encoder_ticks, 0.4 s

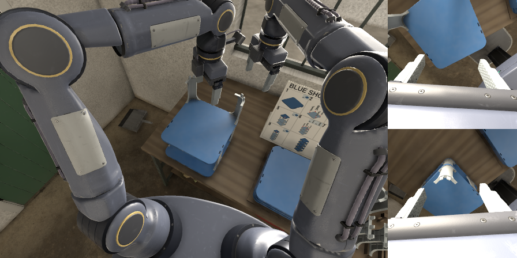R joints -33 43 -21 60 -5 85 73, 554 -82 411, 0 0 -100, -83 -56 0, 94. L joints -13 29 22 83 -28 83 -13, 458 69 414, 1 1 -100, -80 -60 -1, 94. Torso joints 574. Base. Camera 41 15 834, 53 12 -84, 22 -98 0
1678,2532,1806,2729,1991,3016,2875,94,1895,2373,2297,2994,1733,2989,1906,94,574,0,0,2048

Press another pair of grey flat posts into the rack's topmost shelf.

1679,2528,1806,2732,1990,3017,2868,94,1895,2369,2306,3003,1738,2991,1882,94,574,0,0,2048
